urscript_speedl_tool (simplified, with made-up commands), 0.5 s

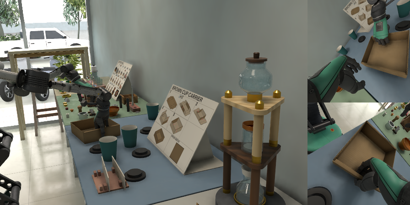R -281 534 1426, 18 94 -30, -49 35 80, 13, tips 15 37 123, 21 63 123, 4 68 124, -13 69 121, -28 67 110. L -401 417 1662, -1 100 0, -99 -1 17, 34, tips 15 -22 124, 21 -72 125, 4 -71 125, -12 -72 122, -27 -74 110. Base. Camera 557, -1 25 97, 100 4 0

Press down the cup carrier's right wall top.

right: speedl(in_tool([-0.001, -0.005, -0.009, -0.18, -0.01, -0.01]), a=5)
right: rq_move(171)
right: set_thumb([0.000, -0.023, 0.002])
right: set_index([0.000, 0.017, 0.004])
right: set_middle([0.000, 0.003, 0.002])
right: set_ring([0.000, -0.001, 0.002])
right: set_little([0.001, 0.010, 0.000])
left: speedl(in_tool([0.000, 0.000, 0.000, 0.00, 0.00, 0.00]), a=5)
left: rq_move(164)
left: set_thumb([0.000, 0.000, 0.000])
left: set_index([0.000, 0.000, 0.000])
left: set_middle([0.000, 0.000, 0.000])
left: set_ring([0.000, 0.000, 0.000])
left: set_little([0.000, 0.000, 0.000])
set_base([0.000, 0.000, 0.000])
